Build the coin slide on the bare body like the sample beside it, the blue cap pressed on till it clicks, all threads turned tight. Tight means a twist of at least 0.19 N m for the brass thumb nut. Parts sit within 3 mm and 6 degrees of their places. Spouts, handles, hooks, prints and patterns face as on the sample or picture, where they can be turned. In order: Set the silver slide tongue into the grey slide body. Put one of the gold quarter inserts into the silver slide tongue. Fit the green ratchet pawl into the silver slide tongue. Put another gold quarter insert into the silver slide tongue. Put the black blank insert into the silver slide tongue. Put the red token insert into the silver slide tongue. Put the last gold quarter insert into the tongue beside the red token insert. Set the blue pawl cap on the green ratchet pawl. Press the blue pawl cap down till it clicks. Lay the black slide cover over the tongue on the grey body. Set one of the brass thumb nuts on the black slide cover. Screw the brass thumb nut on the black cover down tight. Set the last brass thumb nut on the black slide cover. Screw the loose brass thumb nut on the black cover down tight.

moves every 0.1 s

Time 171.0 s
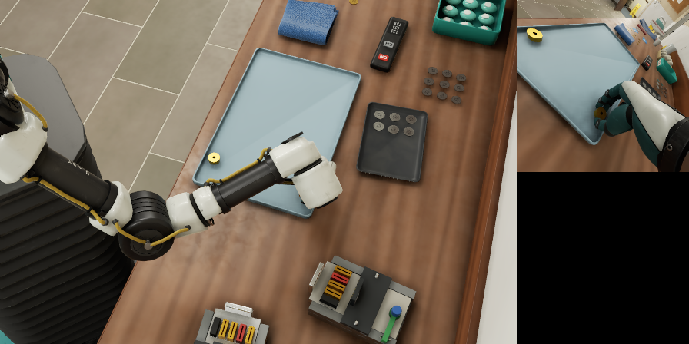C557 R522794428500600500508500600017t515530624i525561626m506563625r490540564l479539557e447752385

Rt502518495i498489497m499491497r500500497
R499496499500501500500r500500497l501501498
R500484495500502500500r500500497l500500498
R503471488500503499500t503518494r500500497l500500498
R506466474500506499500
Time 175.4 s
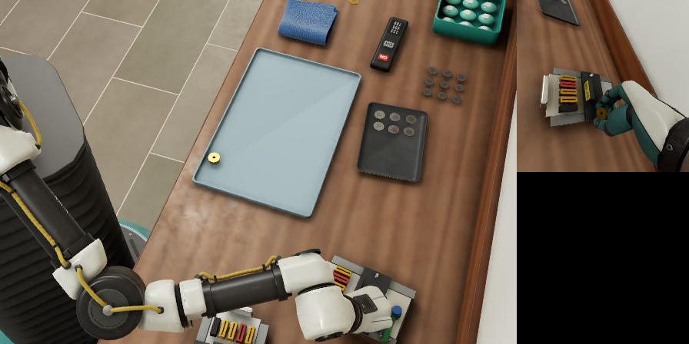C557 R543783353499600499589501545017t515529625i524560626m505562625r490543556l478542551e443729341

R499500500500537499500
R499499500500538499500
R499499500500539500500
R499500500500541500500
R499499500500539500500t501513497i498492498m500495498
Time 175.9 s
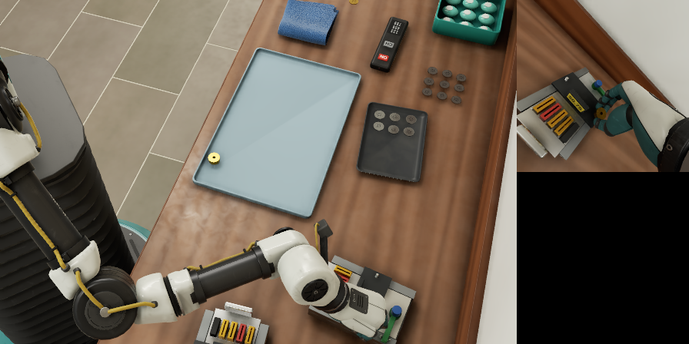C557 R543783353500600500598500478017t515529625i524560626m505562625r490543556l478542551e438738344

R499499500499525500500t500504499i500498499m500498499
Rt500499500i500501500m500501500
Rt501497500i500504500m500503500
Rt501496500i500507500m500505500r500500501
R499499500500500500500t500493500i500511499m500508500r500499502l500500503
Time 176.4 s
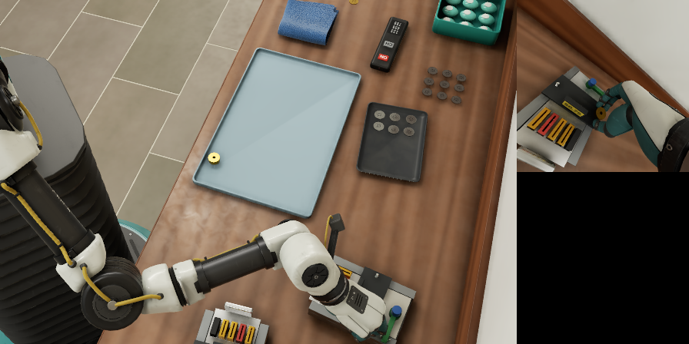C557 R543784353500600500593500464026t515525625i524566626m506566625r490543556l478542551e440742350

R499498501t500496500i500507499m500505500r500498506l500499504
Rt500500499i500503500m501503500r500499504l501497506
Rt500502500r500499506l501498503
Ri500499500r500499505
Rl500500502
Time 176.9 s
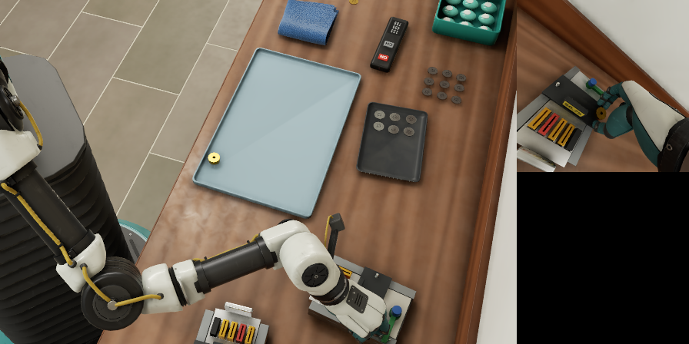C557 R543784353500600500593500464032t515523625i524570626m506570625r490540564l478540556e440742350

Rr500500502
Rr500500501
Rl500500501
R501497500500501500500
R504495499
R508495501l501500501
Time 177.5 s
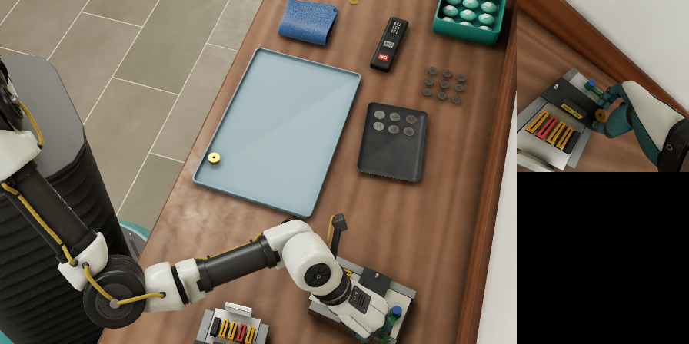C557 R544783353500600500593500463033t515522625i524570625m506570625r490540566l478540559e440741351

R510497506
R512498508t500503499l501499501
R514498505t501506499
R514498498t502508499
R512498491t501510499
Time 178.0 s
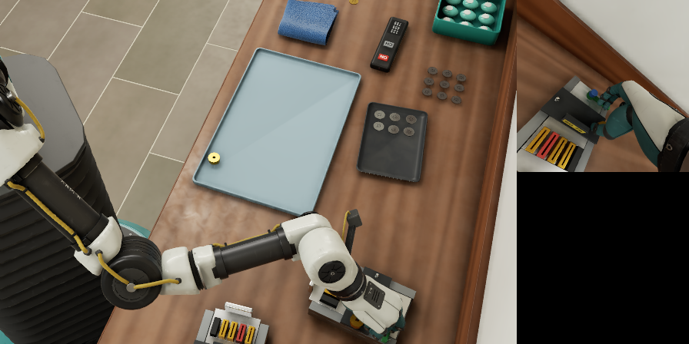C557 R551783354499600500593501463036t518519625i524570625m507570625r490540566l479539560e446742359

R506498485t499510498
R499498483t496509498
R491498485500500500500t494505499
R485498489t493500500
R482498496t494496501
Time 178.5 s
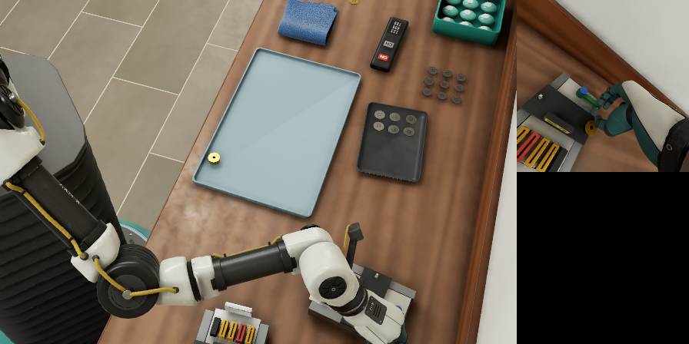C557 R549783348500600500593500463022t515533622i524570625m507570625r490540566l479539560e446740354

R482499503t495492501
R486500510t497490502
R492499515t500488502
R499499517t503489502
R506498516t506492501
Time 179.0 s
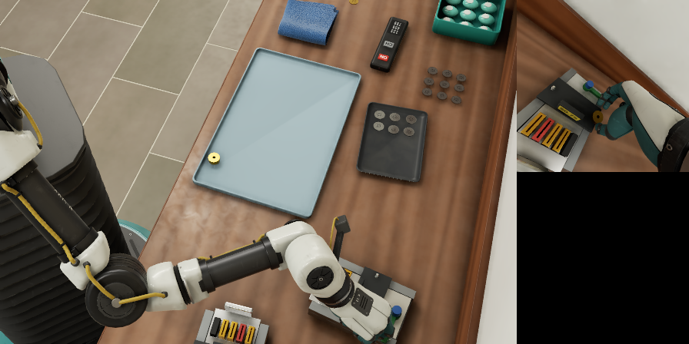C557 R545783352499600500593501463036t509520624i524570625m507570625r490540566l479539560e441741351

R511499512t508497501
R515498505t507502501
R513499497t504504500
R510498491t502506500
R504498487t499507499
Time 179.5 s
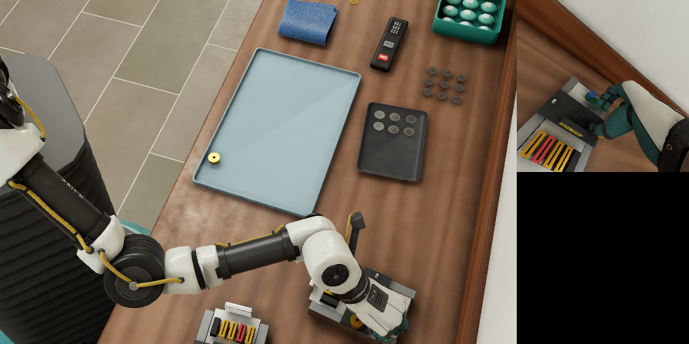C557 R552783353499600501593501463038t521517625i524570625m507570625r490540566l479539560e447741359

R499498484t497508499
R492498484t493508499
R486499487t491505499
R481499494t489499500
R480500502t489493501
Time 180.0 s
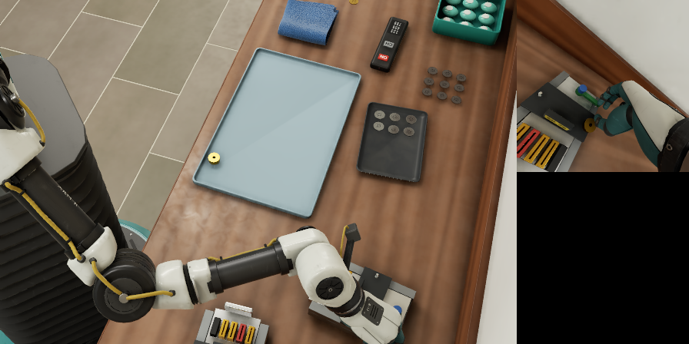C557 R548783348500600500593500463020t516535622i524570625m507570625r490540566l479539560e444740353

R484500510t491488502
R491500516t495486503
R499500518t499488502
R506498516t504492502
R511499510t505497501
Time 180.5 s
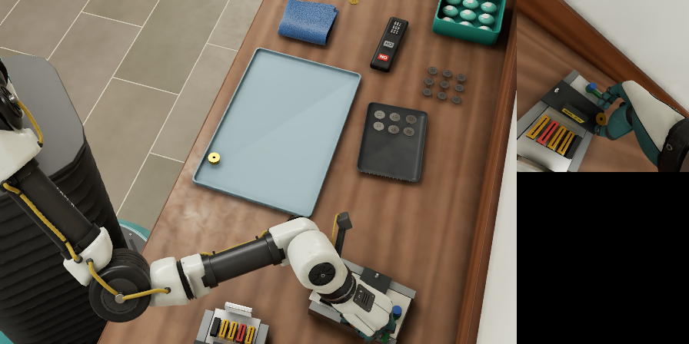C557 R546783354499600500593501463039t509517625i524570625m507570625r490540566l479539560e442742354

R514498504t507501500
R513499497t506505500
R511498491t505509499
R505498486t502512499
R499498483t498513498
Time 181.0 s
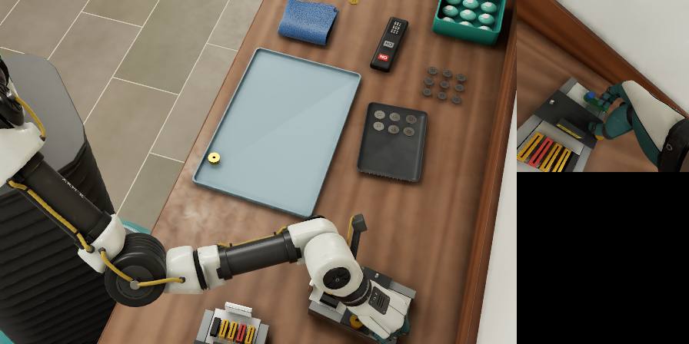C557 R552783352499600501593501463036t523519625i524570625m507570625r490540566l479539560e448741359

R492498484t494511498
R485498487t491507499
R481499493t489500500
R481500501t490494501
R485500510t493489502
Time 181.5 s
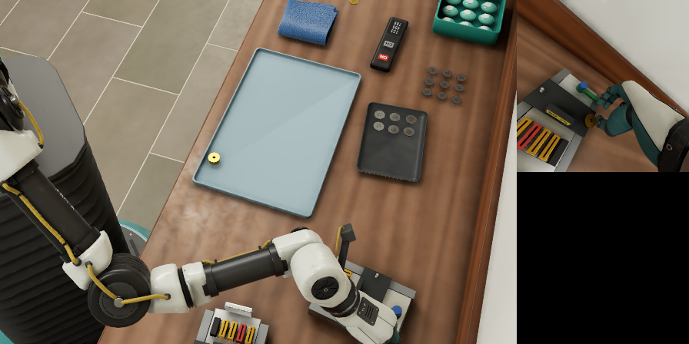C557 R546783348500600500593500463021t512534622i524570625m507570625r490540566l479539560e443740351

R491499516500500500500t497487503
R495499514t500487503
R498499509t504491502
Rt507495501
Rt505500500
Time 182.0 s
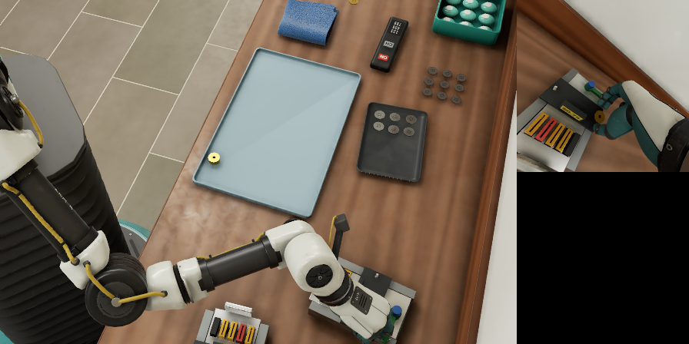C557 R545783353500600500593500463036t513519625i524570625m507570625r490540566l479539560e441741351

Rt503503500
Rt502504500
Rt501504500
R502498503t501504499
R507498508t501505499
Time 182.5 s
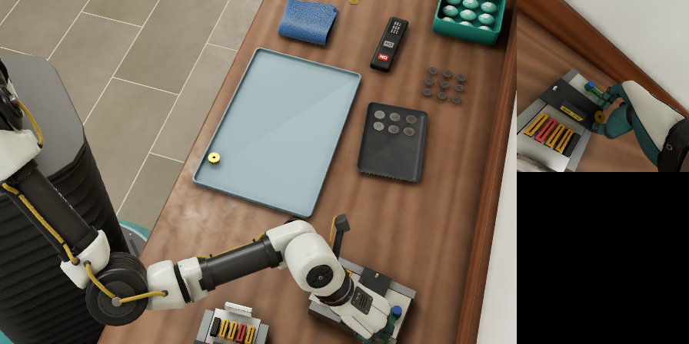C557 R545784353500600500593500463036t513520625i524570625m507570625r490540566l479539560e441742352

R512498508
R515498504t503508499
R514498497
R511498490t500511499
R505498485499499499500t498510498
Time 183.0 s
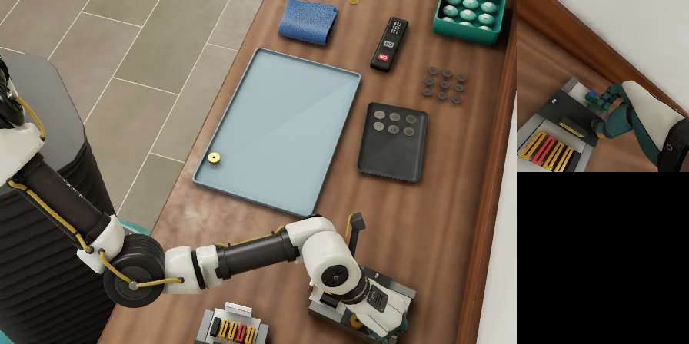C557 R552784353500600501593500463030t520525624i524570625m507570625r490540566l479539560e447742359

R498498483t496507499
R491498486t494502499
R485498491t494498500
R483498498500500500500t496495501
R484499505t497493502
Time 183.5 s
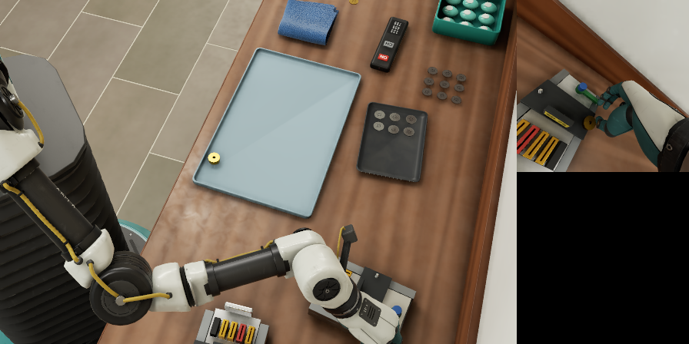C557 R547783348500600500593500463025t513531623i524570625m507570625r490540566l479539560e443740352

R488499511t499491502
R493498515t501491501
R500498516t504492501
R507499516t506494501
R512499511t507498501
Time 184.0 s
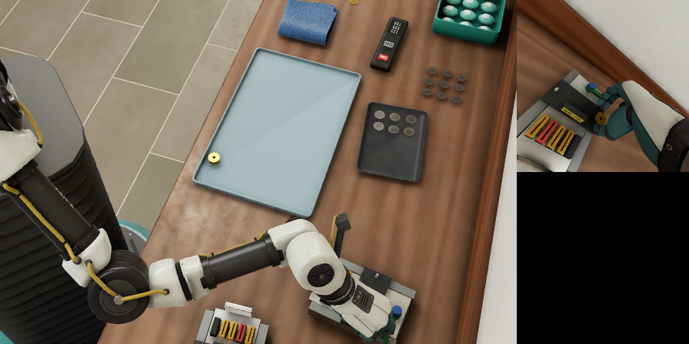C557 R546784354500600500593500463038t511517625i524570625m507570625r490540566l479539560e442742353

R515498505t507502500
R515498497t505506500
R511498490t502507500
R505498486t499509499
R498498484t497509499
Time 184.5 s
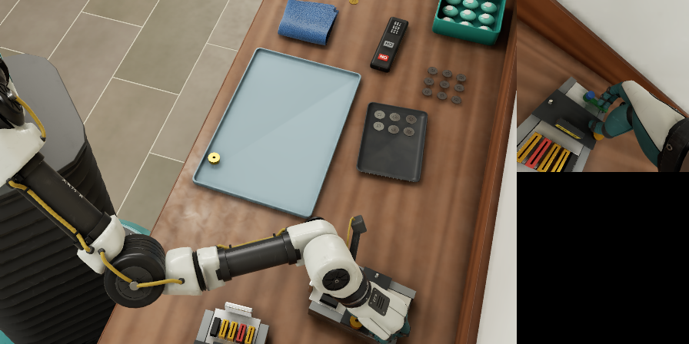C557 R552784352500600501593500463033t523523625i524570625m507570625r490540566l479539560e448741359

R495498486t493507499
Rt491502500
Rt490498500
Rt492495500
Rt494494500
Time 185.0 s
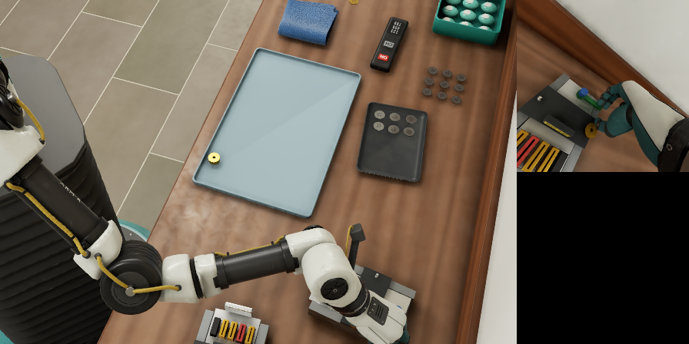C557 R551784348500600500593500463027t512529623i524570625m507570625r490540566l479539560e447740356

R497498501t497493501
R495498501t499494501
R493499500t501493501
R492499500t502493501
R491500500t503491502
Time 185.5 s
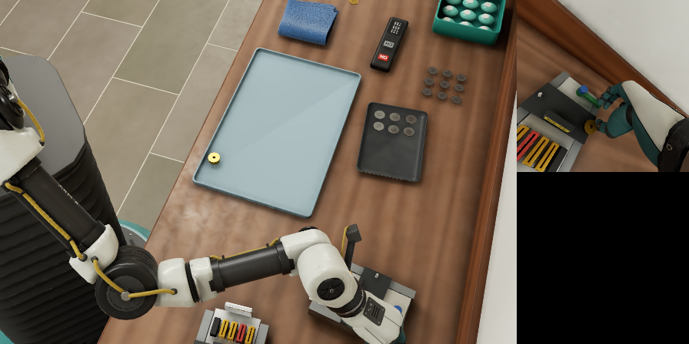C557 R549784348500600500593500463027t511528623i524570625m507570625r490540566l479539560e445740354

R491500501t504490502
R492500502t505490502
R493499504t505492501
R494499505500500500500t506494501
R494498505t506496500
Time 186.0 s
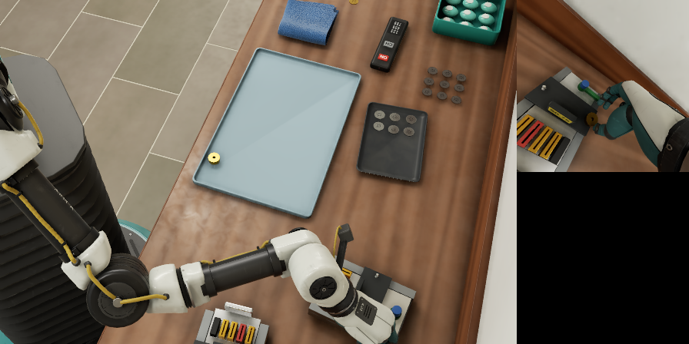C557 R546784348500600500593500464036t513519625i524570625m507570625r490540566l479539560e442740351

R494498505t506498500
R495498506t505501500
R497498506t503503500
R498498506t501504500
R499498507t501505500
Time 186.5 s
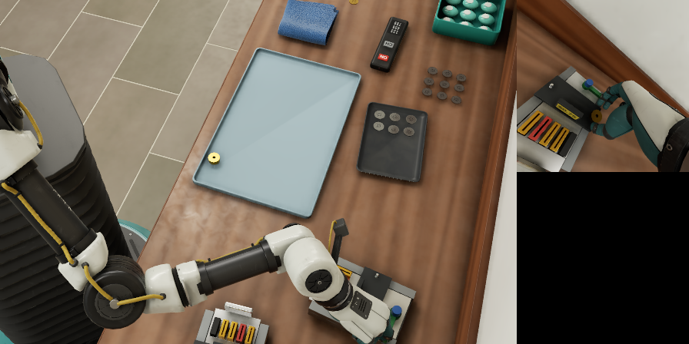C557 R544784351500600500593500463037t517519625i524570625m507570625r490540566l479539560e441741350

R499498507t500505499
R501498506t500505499
R502498505t500506499
R504498505
R504498505t500506499
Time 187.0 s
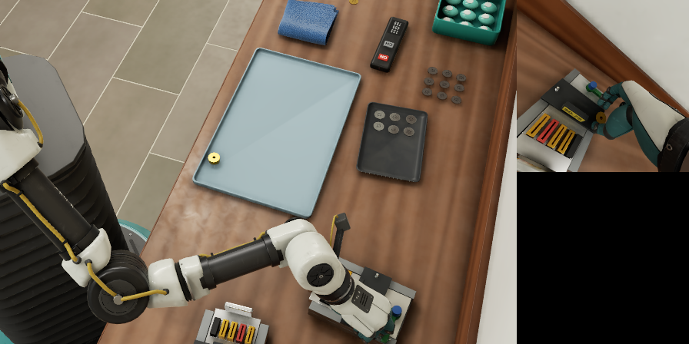C557 R545784354500600500593500463035t516521625i524570625m507570625r490540566l479539560e442742353

R504498505t500507499
R505498503t500507499
R506498501t500508499
R506498499
R506498499t499508499
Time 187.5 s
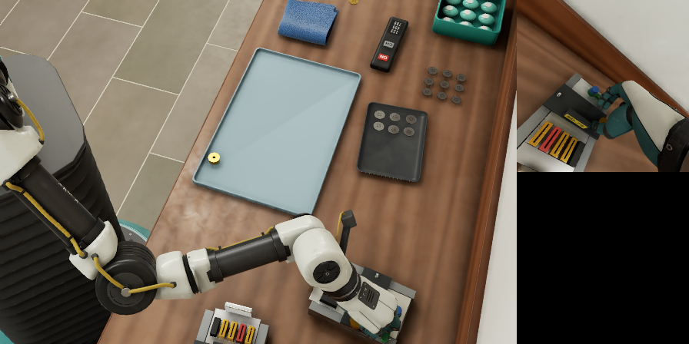C557 R548784355500600500593500463033t518522625i524570625m507570625r490540566l479539560e444743357

R505499498t498508499
R504499496t496508499
R503498494
R502498493t495505499
R502498492
